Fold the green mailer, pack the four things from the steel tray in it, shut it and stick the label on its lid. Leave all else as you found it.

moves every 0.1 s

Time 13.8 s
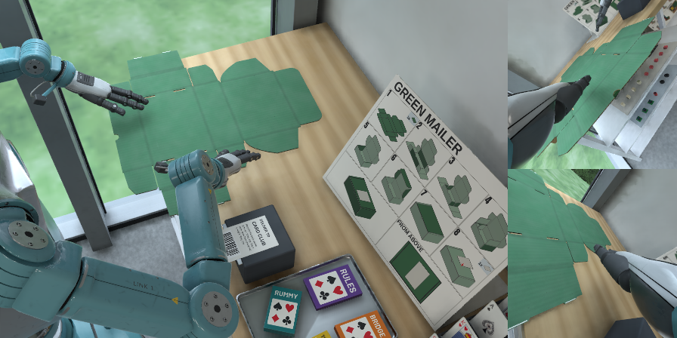C552 R485760440501600503557497582030t556604574i527644597m505654602e479717346 L405768503509600501401509492030t556396575i527356597m505347602e307722485

R525502497502490498500 L475517469500511495500
R524504498503489498500 L477524472500508494500
R522507500502489499500 L485526480500505495500e485498483
R520512502502489499500 L493524489
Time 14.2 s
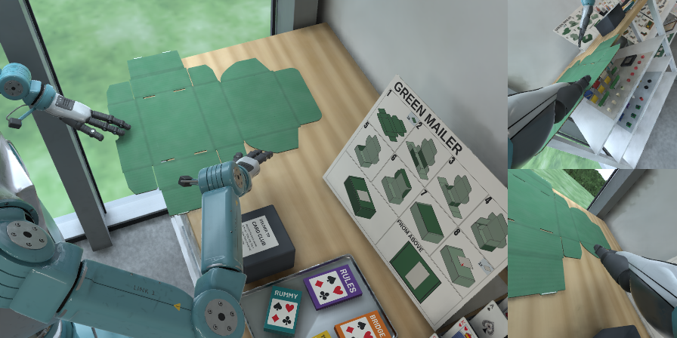C552 R495762440503600506544493590030t556604574i527644597m505654602e482714342 L396776491517599500402517505030t556396574i527356597m505347602e297718478

R519517505502489499500 L498523496499501499500
R518519510502490499500 L500521499
R516516522504494499500 L500513500
R514511534507497498500e497503529
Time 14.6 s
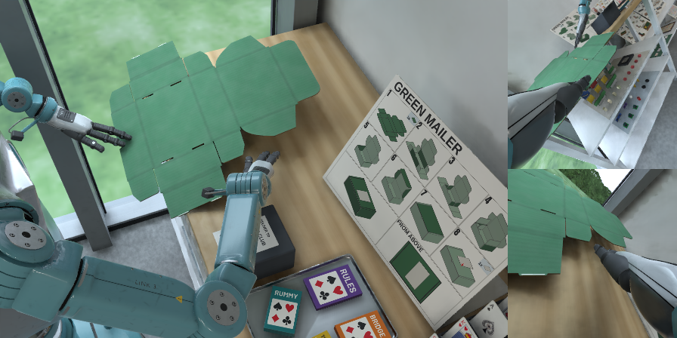C552 R503769445503599510531490595030t556604574i527644597m505654602e482713347 L396784490518598499402518505030t556396575i527356597m504346600e298720477

R512509539509499497500e495504533 Lm500502502
R509508541509500497500 Lm500502503
R507508542508500497500
R505506539508500497500
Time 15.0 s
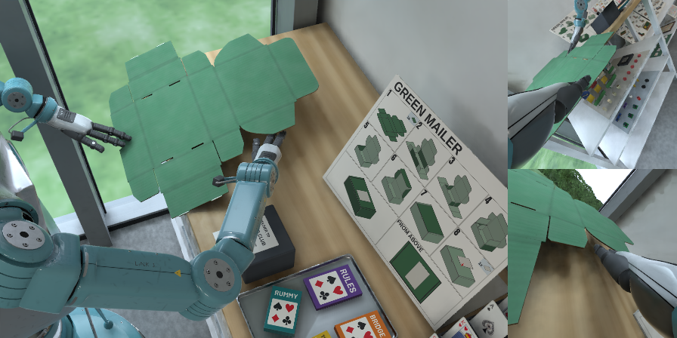C552 R508772462507597522529477593030t556604574i527644597m505654602e479715362 L396784490518598499402518506030t556396575i527356597m505346601e298720477

R502504523
R500501508
hold
hold
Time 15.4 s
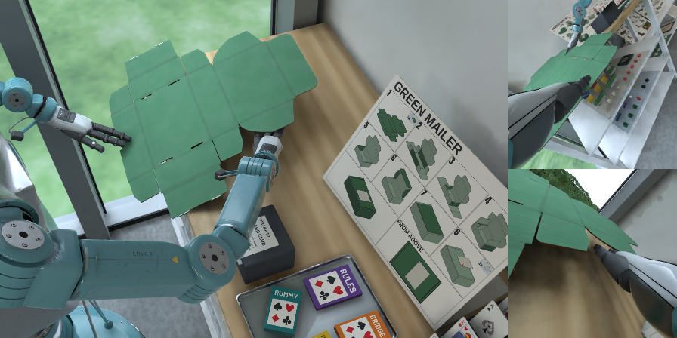C552 R509773468508596526529473592030t556604574i527644597m505654602e477715367 L396784490518598499402518506030t556396575i527356597m505347602e298720477

hold
Lm499501501
L500501501
R499500501
hold
Lm499501501
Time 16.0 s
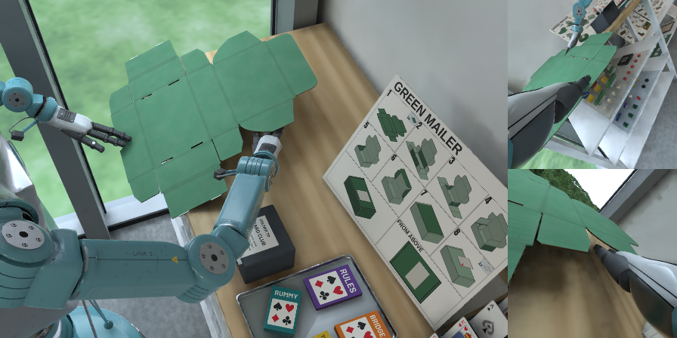C552 R508773469508596526529473592030t556604574i527644597m505654602e477715368 L396784491518598499402518506030t556396575i527356597m505347602e298719477

hold
hold
L500494500
L500485500500500500500
L503479501500500499500m499500500
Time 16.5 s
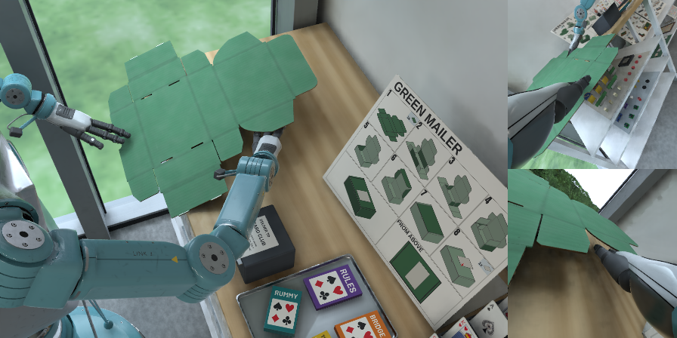C552 R508773469508596526529473592030t556604574i527644597m505654602e477715368 L396780491518598499402518506029t556396575i527356597m504347603e297718478

L508478501m500499499
L519480503500501499500
L532483505500501498500
L541487507500502497500e533523510
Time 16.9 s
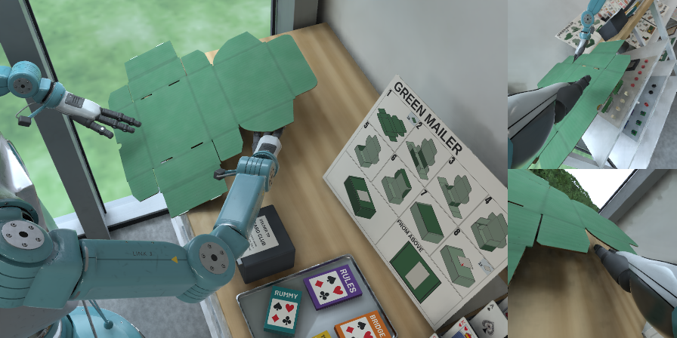C552 R508773469508596526529473592030t556604574i527644597m505654602e477715368 L406772492520598499402520507030t556396574i527356597m504346602e301721481

L546490508500502497500
L545498509500503497500
L542510510499505496500
L532519509499505497500
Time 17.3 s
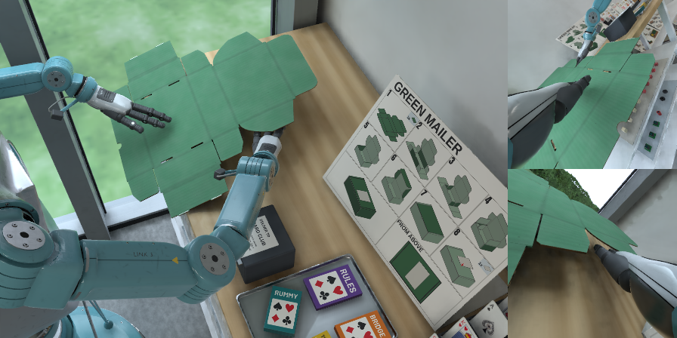C552 R508773469508596526529473592030t556604574i527644597m505654602e477716367 L424773496524597496404525512030t556396574i527356597m504346602e319729485

L520523506500503498500
L509525502
L502526500
L499522499i500503503
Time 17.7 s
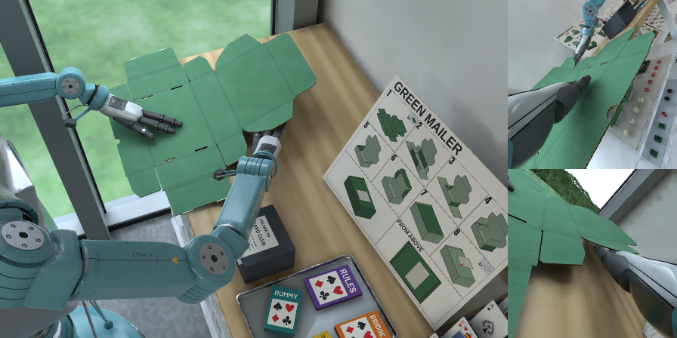C552 R508774469508596526529473592030t555603575i527643597m505654602e477716368 L429781497529596496405529514034t556396575i527353593m504341595e325732485

Rt499501500 Li500503504m501505506
Rt499501499 L498511499i500504504
Li500505505m501507509
Rt500501498 Li500506506m501507508
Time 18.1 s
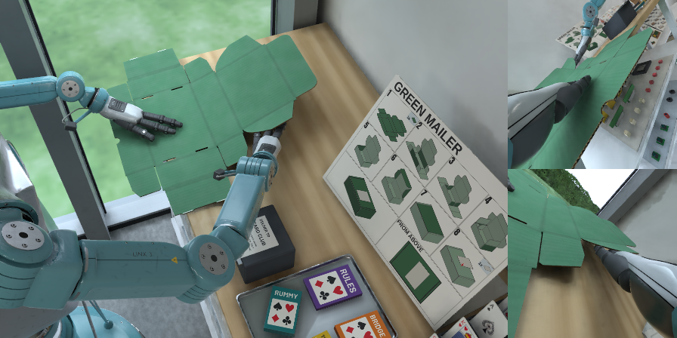C552 R508774469508596525529473592030t554604575i527643597m505654602e477716368 L429782497531595496406531513034t556396574i527353593m504341595e325733484

Rt501501498i501500500 Li499507507m501507509
R496489501502497501500 Li499507507m501508510
R489472502504494502500t501501498 Li499508507m501509510
R486461500504489503500 Li499508507m501509511
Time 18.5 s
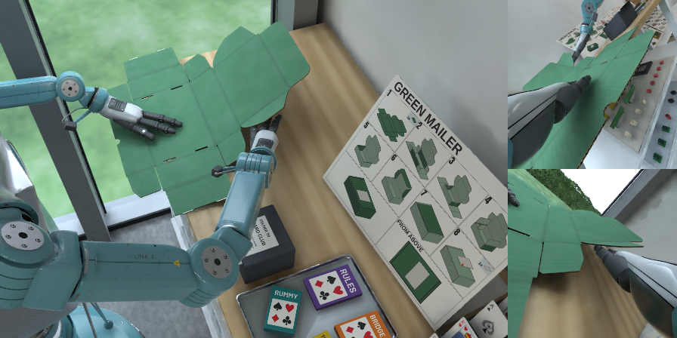C552 R505766469506596529524471593030t554604575i527643597m505654602e479714365 L429782497532595496406532513033t556396574i527354594m504342596e325733484

R487459498503485503500t502501497i499500500 Li499507506m501510512
R486461495501483504500 Li500505504m501511513
R481463493499484504500 Li500506506m501512513
R476465491498486502500 Li499506507m500513514
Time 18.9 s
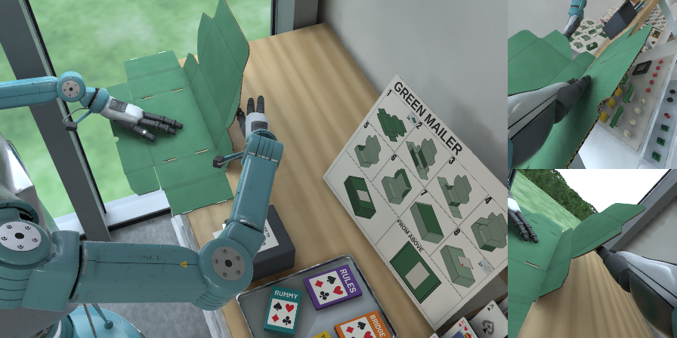C552 R498750466495595529503471596028t554605573i526643597m505654602e485706360 L429782497531595496406531513032t556396574i527355593m505344598e325733484

R471468489496487501500t503499499e510482490
R465472487494490500500 L496509499i499506507m500514514
R460478486493494498500t504498500 Li499506507m501514515
R456485486493497496500 Li499506507m501515515
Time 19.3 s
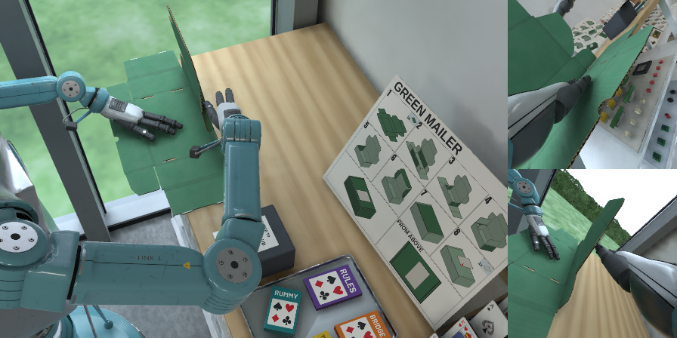C552 R482739460494598521491479597029t554605573i526643597m505654602e488700356 L429782497531595496406531513031t556396574i527356595m504345599e325733484

R454492485494499496500t503499501 Li499506507m501515515
R454500486495500497500t502499501 Li499507507m501516515
R454509486495500498500t502499501 Li499505506m501516516
R455516487496499498500t503499501
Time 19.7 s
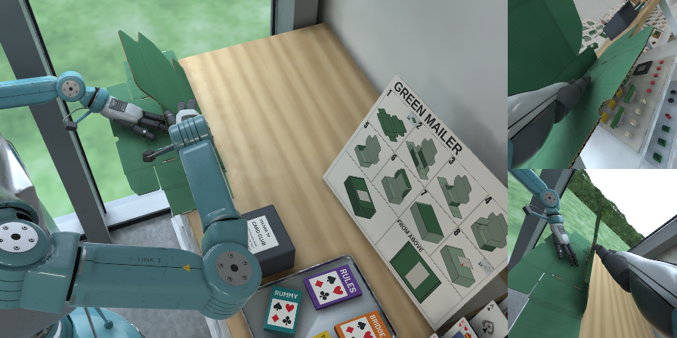C552 R463740454499599514491486599029t556604574i526643597m505654602e488700354 L429782497531595496406531513030t556396574i527356596m504345600e325733484

R458523488497499499500 Lm501516515
R463530489498499500500 Li499507508
R468535490498499500500t502499500
R477528494498498500500t498501500 Lm501517516
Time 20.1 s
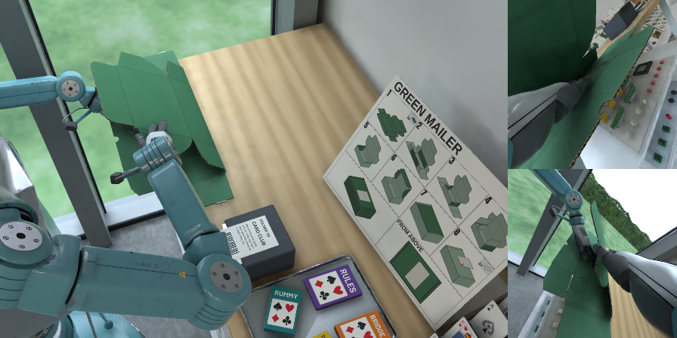C552 R448752449499599511489489599031t559603574i525644596m505654602e484709354 L429782497531595496406532513030t556396574i527357597m504346601e325733484

R489513498i502499501
Li499506506
hold
Rt501500500i504498502
Ri505498502
Li499505506
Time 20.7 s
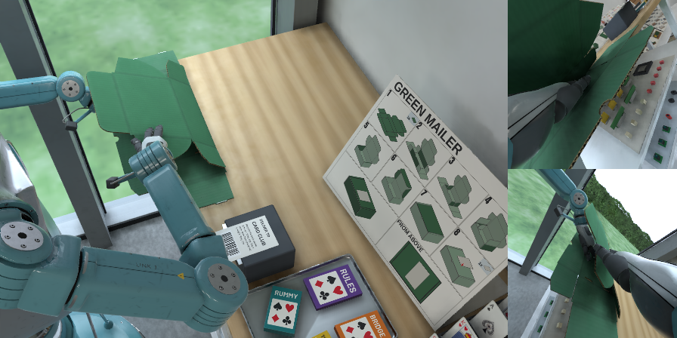C552 R446754449499599511489489599030t557603574i525644596m505654602e483712354 L429782497531595496406532513029t556396574i527357597m504346602e325733484

Rt498501500i505498502
hold
Li500504505
R508492503t501500500i504498503 Li499506506
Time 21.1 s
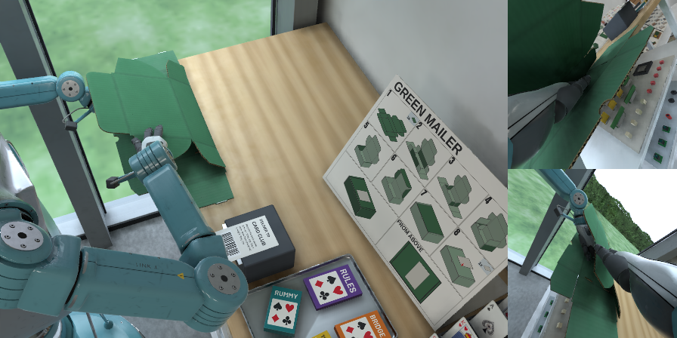C552 R446754449499599511489489599030t556604574i527644596m505654602e483712354 L429782497531595496406532514030t556396574i527357597m504346601e325733484

R520478506500500500500e511480501 Lm501517515
R531470509501502500500t499500500 Li499508507
R536472510502502500500t497501500i500499501 Li499505505
R538477510502503500500i499499500
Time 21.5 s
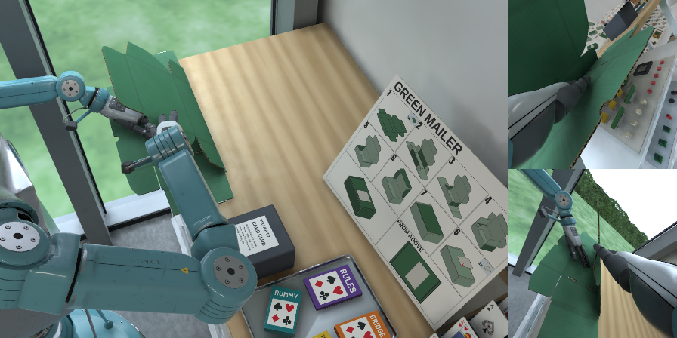C552 R457743452499599513491487599029t557604574i530642599m505654602e487703354 L430781497532595496406532514029t556396574i527358598m504347602e325733484

R541482509502504500500t495501501i497501499 Li500504504
R543489506502505500500t498500502i497501498 Lm501517515
R545496502501505500500
R544500497501505500500
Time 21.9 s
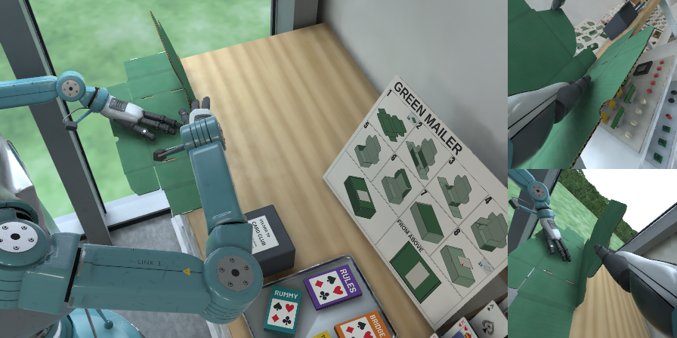C552 R475738454499599516497484599029t555604575i527643597m505654602e489699351 L429782497531595496406532513029t556396574i527357597m504346601e325733484

R542503491501505499500
R538506482501505499500t501500500 Li499504505
R533508474501504500500 Lm500517516
R528510466500503500500t501500500e499495467
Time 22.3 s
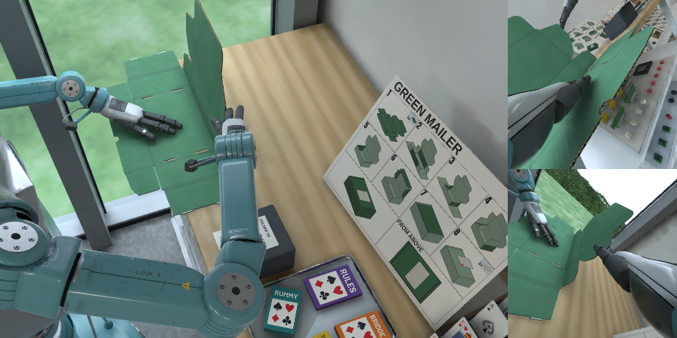C552 R491740447501598518503482598030t556604575i527643597m505654602e490697343 L429782497531595496406532514030t556396574i527357597m504346601e325733484

R526511462t497501500e498492465 Li499504504
R519508471500501500500t497501500
R509504487t499500500
Rt501500500 Lm501518516
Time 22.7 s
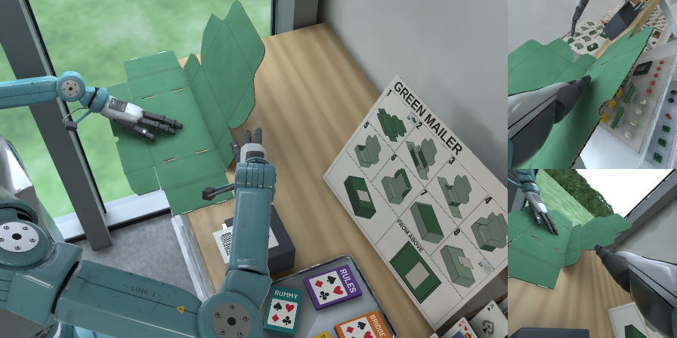C552 R498743435501598518505482598029t554604575i527643597m505654602e489695332 L429782497531595497406531514030t556396574i526357597m504346601e325733484

hold
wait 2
Lm501518516
R501501502 Li500504504
hold
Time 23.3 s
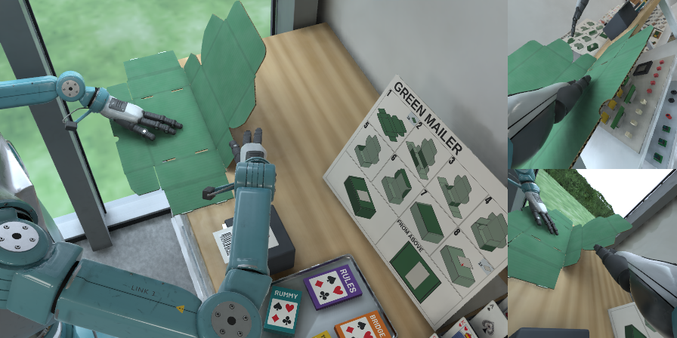C552 R498743435501598518505482598029t555604575i527643597m505654602e489695332 L429782497531595497406532514030t556396574i527357597m504346602e325733484

R501501501
hold
Li499504505
R500502500499501500500 L495509499
R497510499497501500500 L494498498500498508500
R494518499496500500500 L494486497500497509500i500503504m501518516
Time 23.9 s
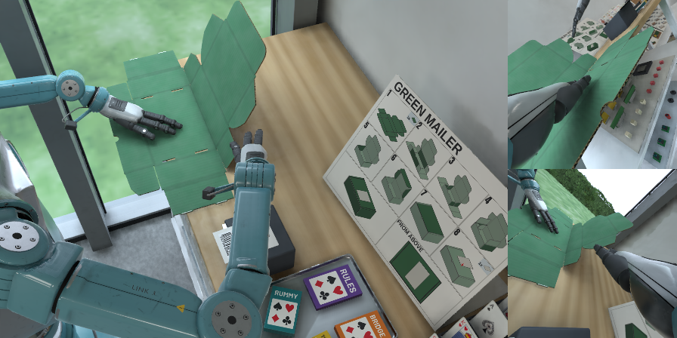C552 R498744435501599516506484599029t555604575i527643597m505654602e489696332 L429780497530595497405530513028t556396574i526359599m504349604e324732484

R492521498496500500500 L498478498501499510500i500502502
R492521498495501501500 L504474501502503511500i501498497m501515511e515496513
R492522497495501501500 L512472506502509512500i500497496m500508506
R493522497495500500500 L517472510502514513500m500492494
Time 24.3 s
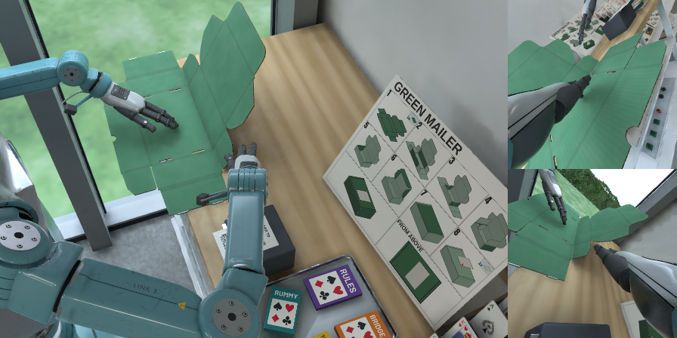C552 R495753434500600509507491599029t555604575i527643597m505654602e488699334 L430770497516599498403516518019t556396575i527359599m505367619e330730489

R493522498495500500500 L521472511503517513500m499485489
R493520498496501500500 L521475509503516512500i500499499m499485488
R495512498 L513484505502510507500m499491492
R498503499499500500500 L504494502m500496495
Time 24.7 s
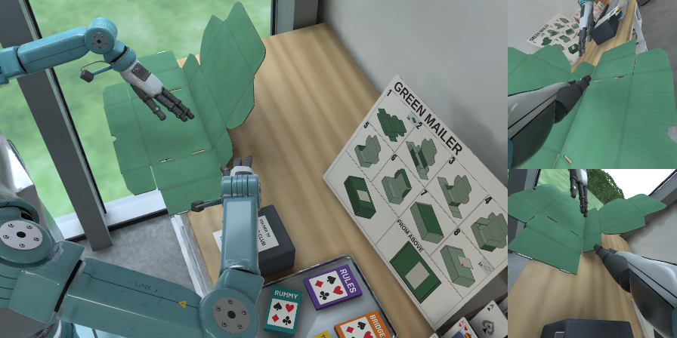C552 R492761432500600504508496600029t555604575i527643597m505654602e487702336 L437760501500600500407500538028t556396575i526357597m504350607e347724499

Lm500497496
Lm500496495
Lm500495494
Lt512510505i499505506m500499498
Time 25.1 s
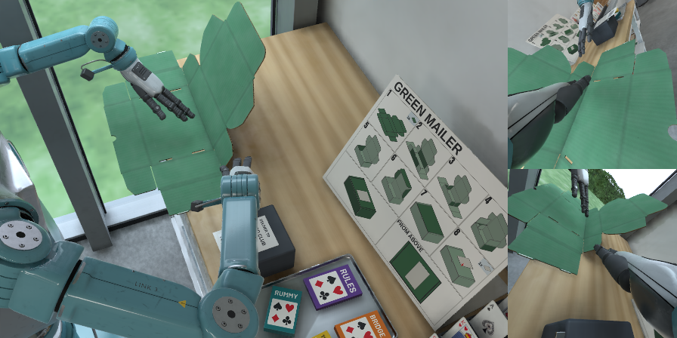C552 R492761432500600503508497600029t555604575i527643597m505654602e487702336 L437760501500600500408500538029t556396574i526357597m504348604e347724499

Lt523535522i497515516m500509508
Lt513565539i496530523m500530518
Lt478588546i496531521m500539517
Lt446585532
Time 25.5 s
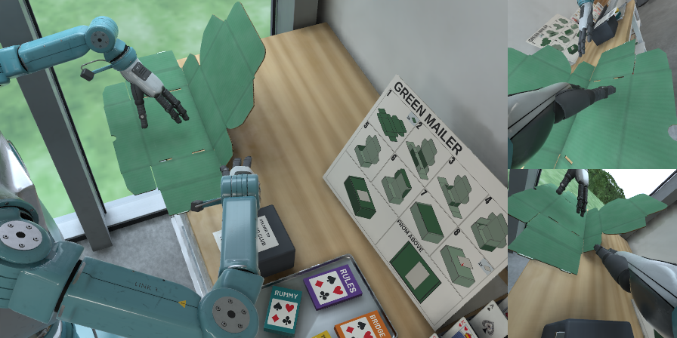C552 R492761432500600503508497600029t555604575i527643597m505654602e487702336 L437760501500600500408500538058t572452611i523382618m504375623e347724499

Lt450558513i498512506
Lt465528500m500507500
Lt485513497m500504500
R499502501 L502500501500502501500t491503499i500504501m500506500
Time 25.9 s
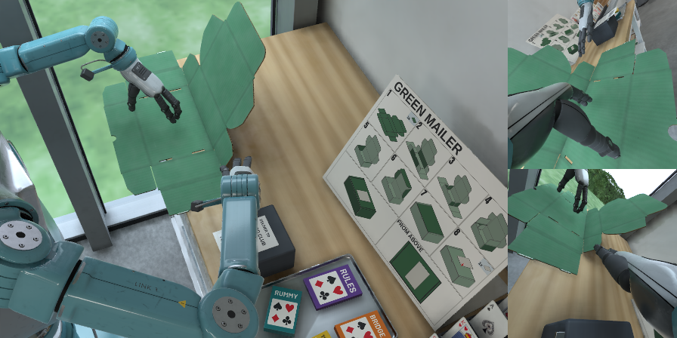C552 R492761432500600503508497600029t555604575i527643597m505654602e487702336 L437760501500600500408500538096t520508624i521394624m504393625e347724499

R495507504499501500500 L511502505500511501500
R491513506498502500500 L520504508500521500500t497496501
R489514508498502500500 L525505510500525500500t499496501i500503501
R489512509498502500500 L524505510500525500500t500491502i500506502m500503501
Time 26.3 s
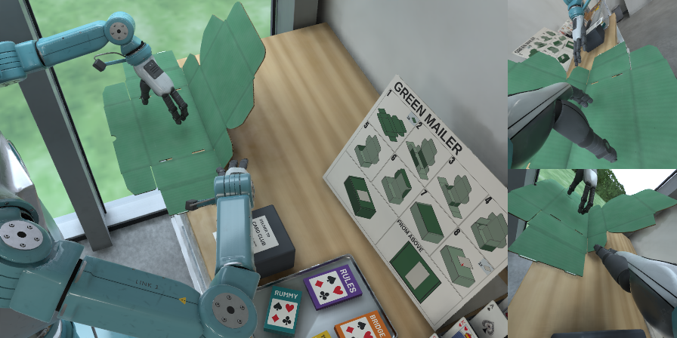C552 R489765435500600501510499600029t555604575i527643597m505654602e486705339 L444762504500600500420500560095t515508624i521398625m504397625e360721500

R490509512 L522505509500524500500t500497500i500504500m500504500
R490508514 L518509508500520500500t500497500i500504500m500505500
R491505516 L511515505500512500500m500504500
R489503516i500499501 L504519502t500490501i500505501m500504500
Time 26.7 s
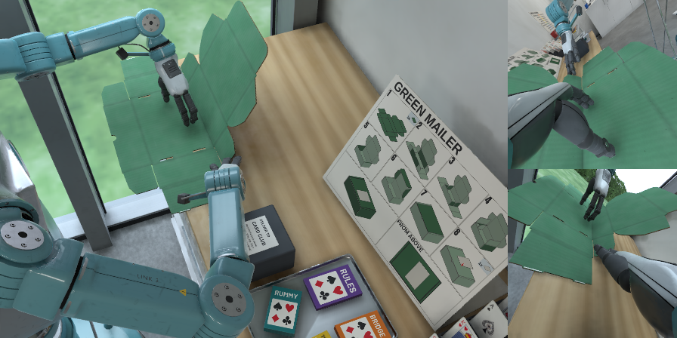C552 R485768440500600500511500599029t555604575i527643597m505654602e485708345 L452766507500600499440500580086t515503625i521403626m504401625e377715499

R480503510i500501500 L501513500t500501500i500499500m500501500
R471502504e497506504 Lt500494501i500504501m499502501
R468496504 Lt500493501i500503500
R469489507i498499501m504501498
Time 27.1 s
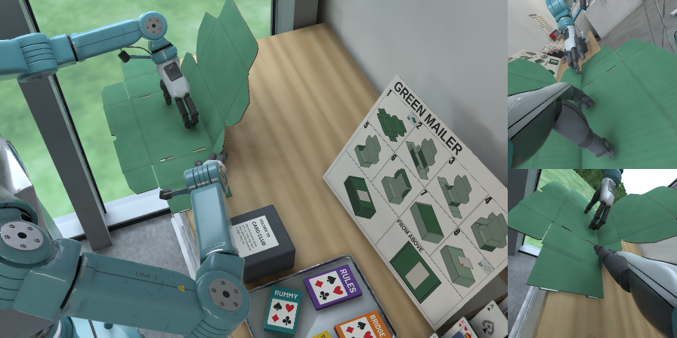C552 R475768443500600500511500599030t555604575i528644596m503653603e484710348 L452767507501600499440501580083t516503625i521406626m505404625e378715498

R471486512m504501498 L498509501
R474488518
R479492525m503501499
R485497531i499499501m506502498 Lt500494500i500501500
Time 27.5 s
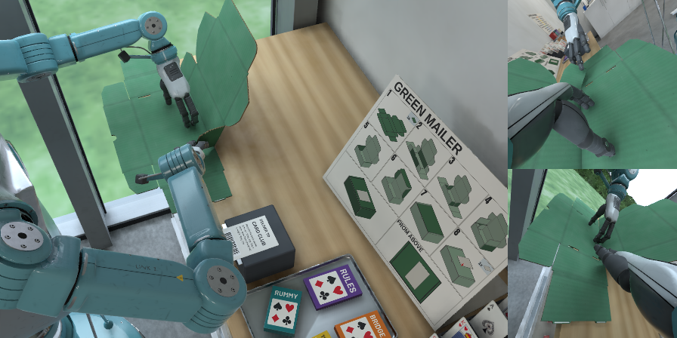C552 R464763449501600500512500599028t555604575i529645595m499648606e482713356 L452767507501600499440501580082t516502625i521407626m505404625e378715498

R493504534i497498502m506505496 Lt500495500
R501509532i496497504m510507494 Lt500496500
R503505520i498499501m505504495 Li500499500
R501500503m504504495 Lt499498501
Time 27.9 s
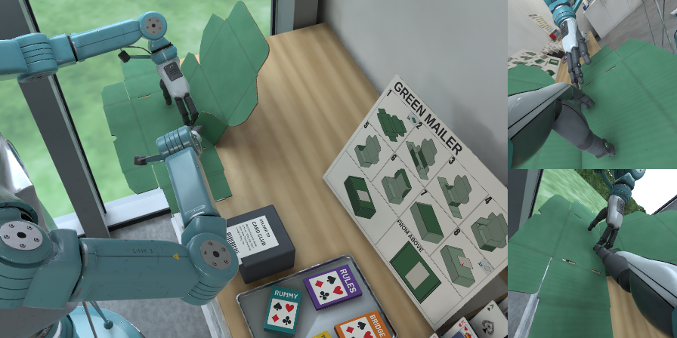C552 R462765461500600500511500599029t555604575i527643597m507653602e479714367 L452767507501600499440501580082t516502624i521406626m505404625e378715498

R497494484 Lm499501501
R495491469e510496472 Lt499499500i500499499m499500500
R497491462i500501500 Li500499500
R500495460500499501500m497499502 Lt500497500m499500501
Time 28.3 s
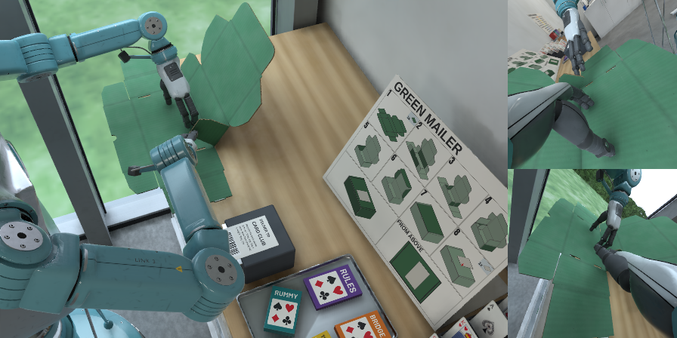C552 R461762450501600501511499599031t555604575i526643597m509656598e482712357 L452767507501600500440501580083t515503625i521405625m505404624e378715498

R494501461504498501500m496497503 Lt500498500
R484506462508496500500i501500500
R474510464511494499500i500499500m498498502
R467513468513493500500 Lt500499501
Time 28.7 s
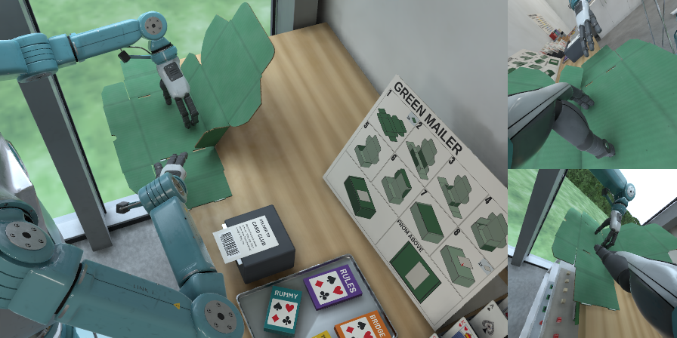C552 R454763434501599511505489599030t555604575i527644597m505653601e480715337 L452767507501600499440501580083t516503624i521405626m505404625e378715498

R462515476514492500500 Lt500499500
R459517486513492500500i500499500
R455519497511493501500i500499500 Li500499500
R453520506509494501500i501503496
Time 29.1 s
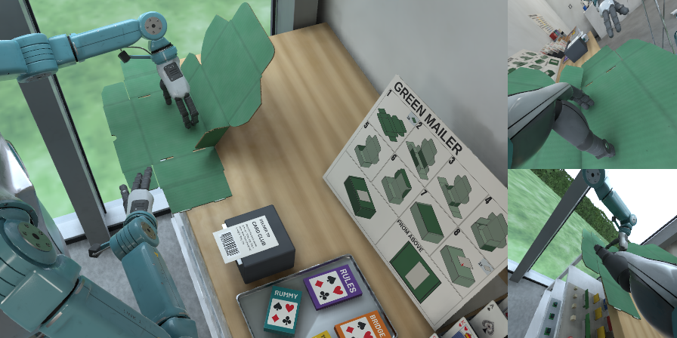C552 R437770428498595530494470595027t555604575i526639602m505654602e470723325 L452767507501600499440501580084t516503624i521405626m505404625e378715498

R452520509509494501500e471527505
R456518509508494501500e472523505
R473511506505496501500 Lt500499500
Ri500503496
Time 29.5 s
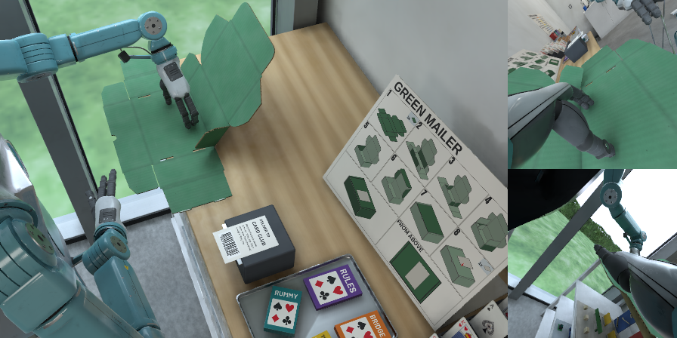C552 R419777432495592540488460591028t555604575i527640601m505653602e459733327 L452767507501600499440501580084t515503624i521404626m504404625e378715498

R501501501
hold
R500504503500500500500
R498518513501500500500
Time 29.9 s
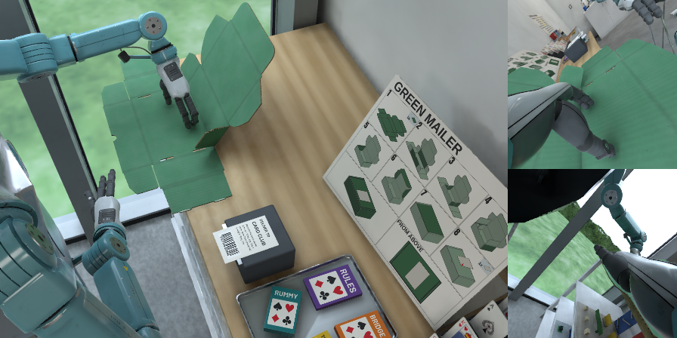C552 R419777432494591540487459590028t555604575i526640601m505653602e458733327 L452767507501600499440501580084t516503624i521404626m505404625e378715498

R495532522503500500500
R494536522504500501500
R495531519503501501500
R500517522502503500500
